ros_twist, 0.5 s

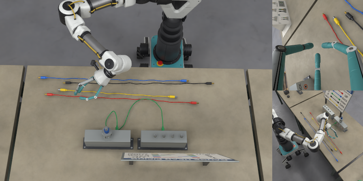R 574 -503 112, 25 -73 -64, -21 60 -77, 25, tips 0 -19 200, 16 9 200, -17 10 199. Base. Camera 1305 -237 1703, -43 1 -90, -2 100 2

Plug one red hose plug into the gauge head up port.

twist: {linear: {x: -0.053, y: -0.132, z: -0.092}, angular: {x: 0.01, y: 0.00, z: -0.58}}
gripper: {position: 0.025}
thumb: {thumb_x: 0.000, thumb_y: 0.000, thumb_z: 0.000}
index: {index_x: 0.000, index_y: 0.000, index_z: 0.000}
middle: {middle_x: 0.000, middle_y: 0.000, middle_z: 0.000}
cmd_vel: {linear: {x: 0.000, y: 0.000}, angular: {z: 0.000}}
